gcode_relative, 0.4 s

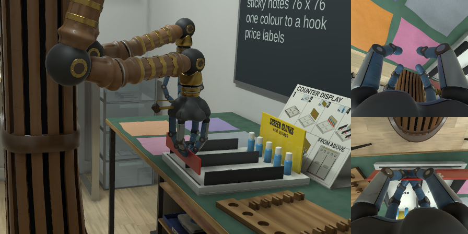R 326 -103 101, 2 3 -100, 72 69 3, 7, tips 0 -16 177, 13 -2 177, -1 11 178, -11 0 178. L 470 331 178, 0 0 -100, 97 -26 0, 60, tips 0 40 179, 40 0 179, 0 -40 179, -40 0 179. Base. Camera -239 -1459 548, 35 91 -23, 94 -35 4

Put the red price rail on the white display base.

T1 G91 G1 X3.1 Y-0.9 Z-18.9 A0.7 B-0.1 C0.4 S0.0
T1 M100 (ring) 0.1 -1.1 -1.0
T2 G91 G1 X0.0 Y0.0 Z0.0 A0.0 B0.0 C0.0 S60.3
